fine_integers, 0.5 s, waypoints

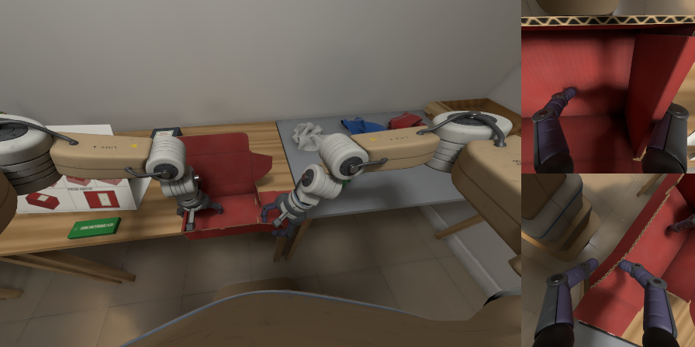R 303 -66 861, 0 43 -91, 79 55 26, 30, tips 0 -23 146, 0 23 146. L 392 155 820, 14 3 -99, -3 100 3, 97, tips 0 56 146, 0 -57 146. Base. Head -7 51. Camera 95 -9 1379, 63 -8 -78, -12 -99 0
30255,-6643,86084,-12805,-25930,-5797,2994,0,-2309,14604,0,2346,14612,39168,15543,81965,-428,29984,448,9681,0,5640,14591,0,-5701,14608,0,0,0,-1234,8843

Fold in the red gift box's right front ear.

32041,-6864,86284,-12805,-25928,-5803,3102,0,-2373,14590,0,2343,14609,38977,15570,81405,-366,30000,766,9558,0,5456,14675,0,-5660,14702,-9,-56,4,-1234,8843
